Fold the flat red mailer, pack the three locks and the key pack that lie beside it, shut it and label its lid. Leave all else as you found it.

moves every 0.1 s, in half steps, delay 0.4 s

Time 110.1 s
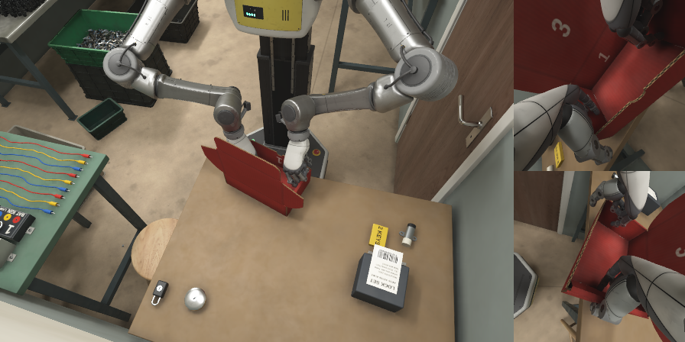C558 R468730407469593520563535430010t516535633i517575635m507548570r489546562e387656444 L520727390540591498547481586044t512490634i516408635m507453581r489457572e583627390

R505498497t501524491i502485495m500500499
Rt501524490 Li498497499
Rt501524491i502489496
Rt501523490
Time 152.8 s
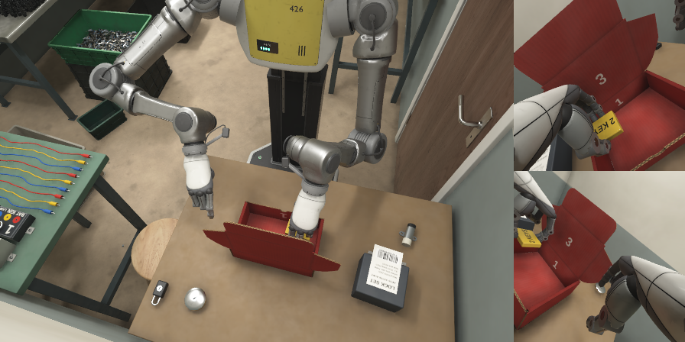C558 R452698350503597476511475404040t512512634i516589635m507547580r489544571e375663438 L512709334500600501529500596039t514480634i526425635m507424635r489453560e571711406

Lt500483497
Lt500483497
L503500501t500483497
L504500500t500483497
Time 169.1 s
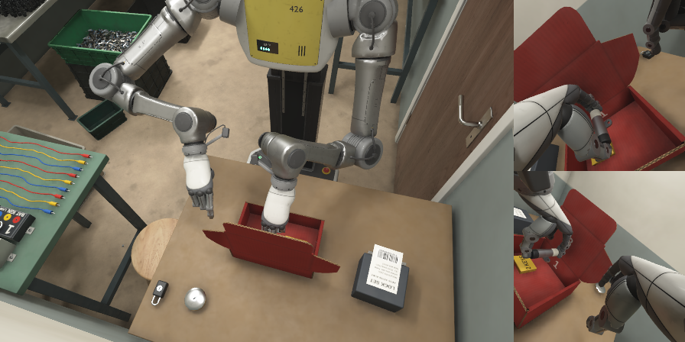C558 R452698350503597475511475404040t512512634i516589635m507547580r489544571e375663438 L495709337500600500526500597066t513486634i525403638m507405635r489453560e565707399

L502506503t496480497
L501522506t496480497
L501540506500502500500t496480497
L502554503t496480497
L504560502t496480497
L504562502t496480497i501501501
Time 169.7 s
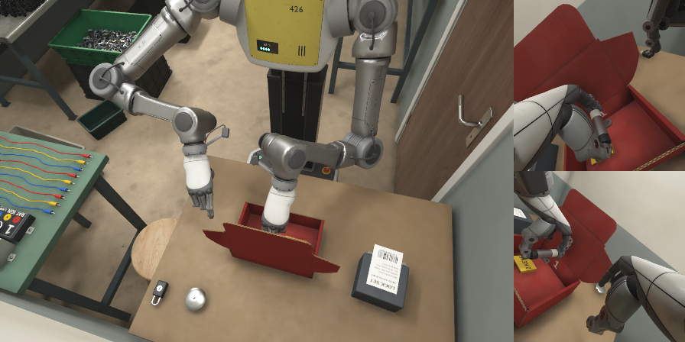C558 R452698350503597476511475404040t512512634i516589635m507547580r489544571e375663438 L495711338500600500526500597066t513486634i525403638m507405635r489453560e565707400

L501552502t496480497e515508517
L501540502t496481497e512504509
L501530502t496481497
L501524502t495481497
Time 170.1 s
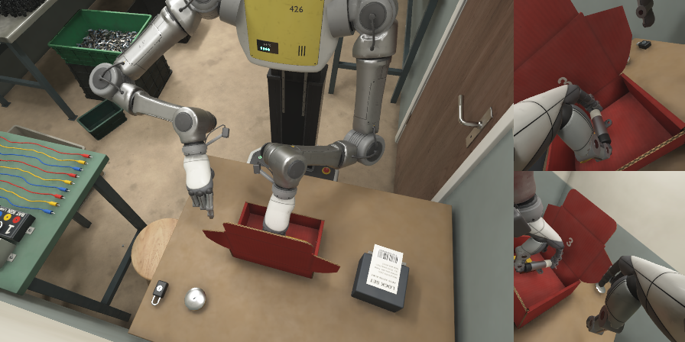C558 R452698350503597476511475404040t512512634i516589635m507547580r489544571e375663438 L495723338500600501527499596066t513486634i525403638m507405635r489453560e568710405

L502516503t495480497i499502500
L504506502t495480497
Lt495480497
Lt495480497i500501500
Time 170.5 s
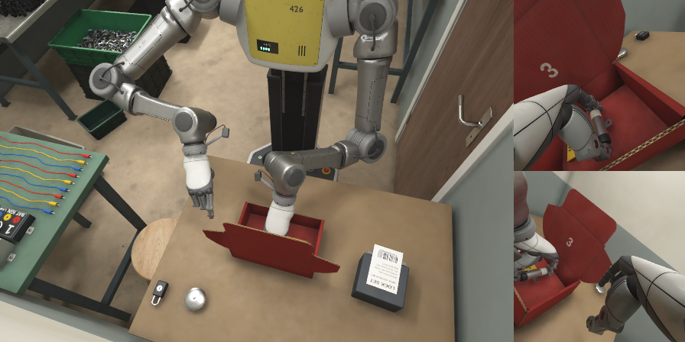C558 R452698350503597476511475404040t512512634i516589635m507547580r489544571e375663438 L495732338500600501527499596066t513486634i526402638m507405635r489453560e571712408

Lt495480497
L501498502t497490499m500510499
Lt500501500i499500500m500501500
Li500499500m500499500
hold
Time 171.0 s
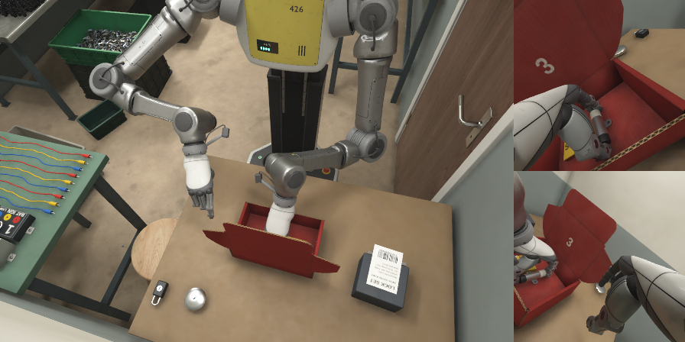C558 R452698350503597476511475404040t512512634i516589635m507547580r489544571e375663438 L495734338500600500527500596066t513486634i526403638m507405635r489453560e571713409

Lt500499500i500498500m500499500
Lt500501500m500499500
Lt499505500i500498500m500495500
Lt499509500i500493499r500502505
Lt498511500i500491498m500497500
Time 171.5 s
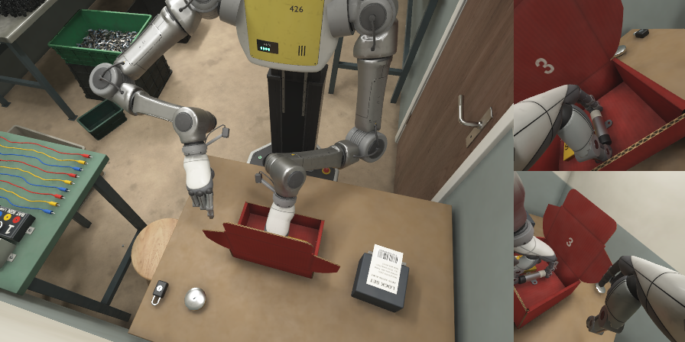C558 R452698350503597475511475404040t512512634i516589635m507547580r489544571e375663438 L495734338500600500527500596070t512488634i526402638m507403636r489453560e571713409

L501498502t499507500i500491498r500501506
Li500493498r500501506
Lr500501505
Li500498499r500502504
Lr500501502
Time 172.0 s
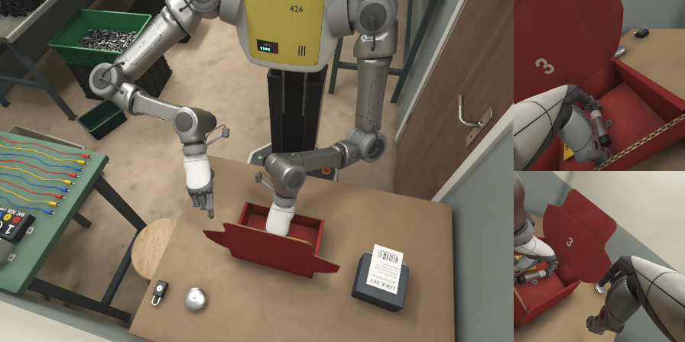C558 R452698350503597476511475404040t512512634i516589635m507547580r489544571e375663438 L495734338500600500527500596083t511496634i526396637m507398636r489455564e571713409

L501488502i500501500
L501468502
L503446501i501495498
L503428501i500497498
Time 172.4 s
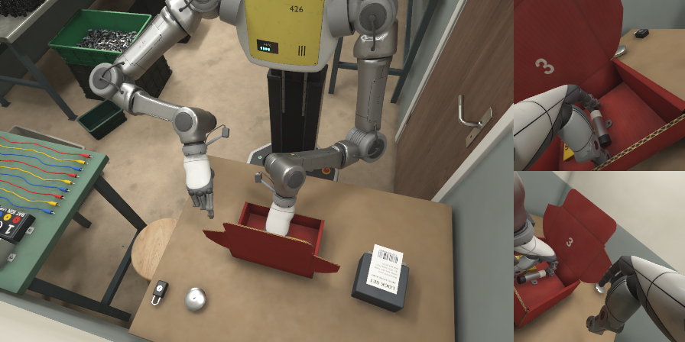C558 R452698350503597476511475404040t512512634i516589635m507547580r489544571e375663438 L495734338500600500527500596089t510500634i526390636m507398636r489456570e571713409

L501420502i501496498
L501416502i500500499
L509414499498502501500i500499498e488476461
L520414498497506502500i500497498e504476460
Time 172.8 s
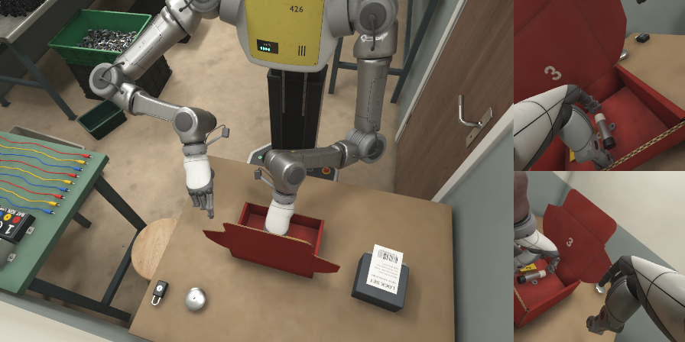C558 R452698350503597475511475404040t512512634i516589635m507547580r489544571e375663438 L495728338500600500527500596087t510500634i525395637m507398636r489457571e570712407

L538418494491512505500i500501498
L557422489488520507500i500502499
L566424486486524508500
L569426487485524509500
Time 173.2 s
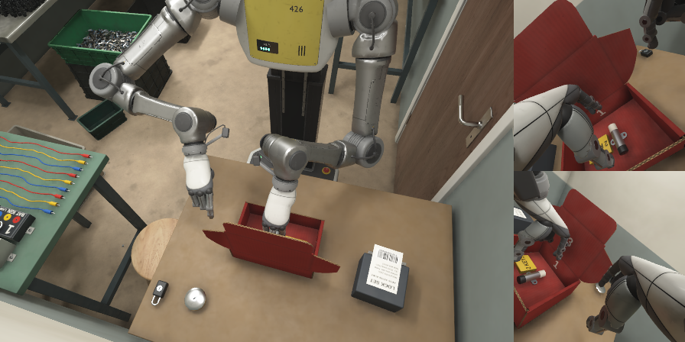C558 R452698350503597475511475404040t512512634i516589635m507547580r489544571e375663438 L496710338499600499528501596086t510500634i525397638m507398636r489457571e567708400

L571428486486524511500
L571428486486526511500
L571428486483526510500
L571428486483524510500
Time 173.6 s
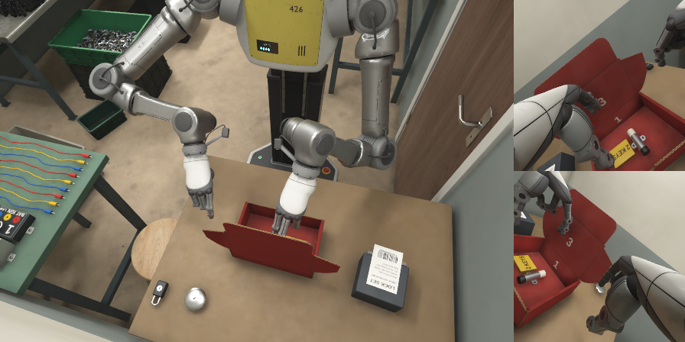C558 R452698350503597475511475404040t512512634i516589635m507547580r489544571e375663438 L506692335494599491540510591085t510500634i525398636m507398636r489457571e576704395

L568430485486524511500
L564434487487522510500
L554444489488518507500
L542456491490514506500
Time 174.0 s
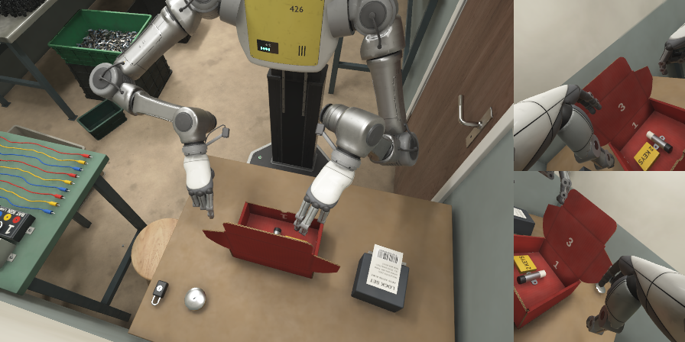C558 R452698350503597476511475404040t512512634i516589635m507547580r489544571e375663438 L521677332484597481556524579085t510500634i525398635m507398636r489457571e591699394

L526472496493510504500
hold
L501496502
hold
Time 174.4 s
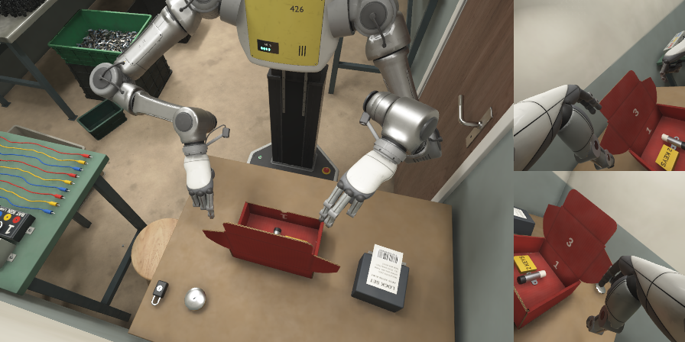C558 R453698350503597475511475404040t512512634i516589635m507547580r489544571e375663438 L534662328474593475566536566085t510500634i525398635m507398636r489457571e604693393

hold
hold
hold
L498498504
